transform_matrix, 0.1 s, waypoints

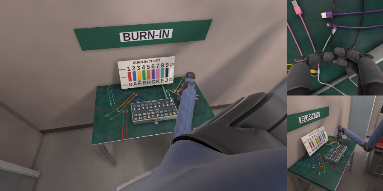R 515 -737 31, 0 3 -100, -37 93 2, 4, tips 0 -16 158, 15 6 160, -15 15 160. Base. Head -35 50. Camera 117 -52 951, 52 -36 -77, -57 -82 0
matrix: -0.928 -0.374 0.003 0.515 -0.373 0.927 0.027 -0.737 -0.013 0.024 -1.000 0.031; gripper: 0.004; thumb: 0.000 -0.016 0.158; index: 0.015 0.006 0.160; middle: -0.015 0.015 0.160
base: 0.000 0.000 0.000
head: -0.610 0.874

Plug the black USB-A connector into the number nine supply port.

matrix: -0.985 -0.170 0.041 0.521 -0.172 0.984 -0.049 -0.737 -0.032 -0.055 -0.998 0.067; gripper: 0.000; thumb: 0.000 -0.011 0.156; index: 0.015 0.002 0.158; middle: -0.015 0.010 0.158
base: 0.000 0.000 0.001
head: -0.607 0.873
